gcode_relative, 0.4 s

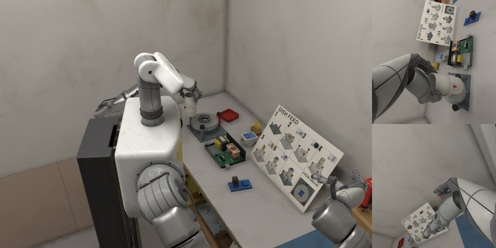R 578 -106 436, -7 97 -24, 99 4 -12, 104, tips 9 -10 133, 25 112 135, 7 113 135, -11 113 131. L 178 706 260, 15 39 -91, -93 36 0, 50, tips 13 -17 134, 26 -83 135, 7 -83 135, -11 -47 60. Base. Camera 145 -897 1165, 0 83 -55, 100 -3 -4

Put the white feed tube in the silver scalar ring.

T1 G91 G1 X0.6 Y1.5 Z-0.1
T2 G91 G1 X61.0 Y57.4 Z-16.0 A-0.3 B0.3 C-1.8 S35.1
